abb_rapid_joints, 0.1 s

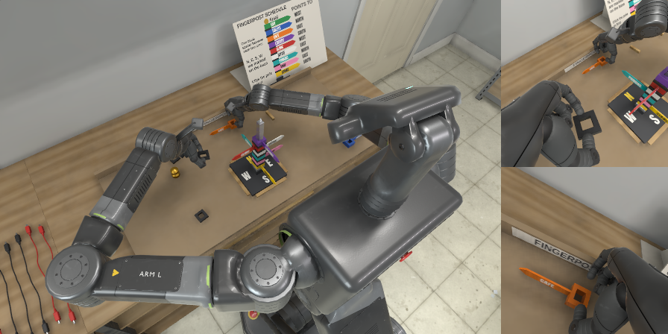R joints 59 21 -68 67 37 -53 57, 630 -90 43, 1 21 -98, 100 -6 0, 25, tips 16 19 106, 16 75 108, 6 44 74, -10 40 66, -21 39 59. L joints 86 57 -86 113 90 -57 46, 428 137 225, -32 -35 -88, -92 33 21, 18, tips 17 -24 107, 18 -68 108, 6 -45 63, -10 -42 56, -22 -41 51. Torso joints 339. Base. Camera -76 328 1004, 43 -31 -85, -57 -82 1
T_ROB_R: MoveAbsJ [58.9,21.5,-68.5,67.2,37.4,-53.0,56.9], vmax, fine, tool0;
T_ROB_R: g_MoveTo 25.2;
T_ROB_R: Set_thumb [16.2,19.0,105.9];
T_ROB_R: Set_index [16.4,74.7,107.7];
T_ROB_R: Set_middle [6.3,43.7,74.0];
T_ROB_R: Set_ring [-9.5,40.4,65.8];
T_ROB_R: Set_little [-21.0,39.1,59.2];
T_ROB_L: MoveAbsJ [86.3,57.3,-85.9,112.6,89.7,-57.1,46.3], vmax, fine, tool0;
T_ROB_L: g_MoveTo 17.6;
T_ROB_L: Set_thumb [17.2,-23.8,106.9];
T_ROB_L: Set_index [17.7,-67.8,108.2];
T_ROB_L: Set_middle [6.3,-45.1,62.7];
T_ROB_L: Set_ring [-9.8,-42.1,56.3];
T_ROB_L: Set_little [-21.8,-41.4,50.8];
Set_torso [339.4];
Set_base [0.0,0.0,0.0];

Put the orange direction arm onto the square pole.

T_ROB_R: MoveAbsJ [58.7,21.2,-68.5,66.8,37.4,-52.9,57.0], vmax, fine, tool0;
T_ROB_R: g_MoveTo 25.3;
T_ROB_R: Set_index [16.1,74.9,107.5];
T_ROB_R: Set_middle [6.3,43.5,73.6];
T_ROB_R: Set_ring [-9.6,40.5,65.9];
T_ROB_R: Set_little [-20.8,39.1,59.2];
T_ROB_L: MoveAbsJ [93.0,51.5,-85.9,117.3,84.6,-61.5,66.9], vmax, fine, tool0;
T_ROB_L: g_MoveTo 2.3;
T_ROB_L: Set_thumb [17.3,-34.2,102.4];
T_ROB_L: Set_index [19.7,-55.3,102.6];
T_ROB_L: Set_middle [6.4,-44.4,63.2];
T_ROB_L: Set_ring [-9.8,-42.1,56.4];
T_ROB_L: Set_little [-21.4,-41.3,51.0];
Set_torso [341.8];
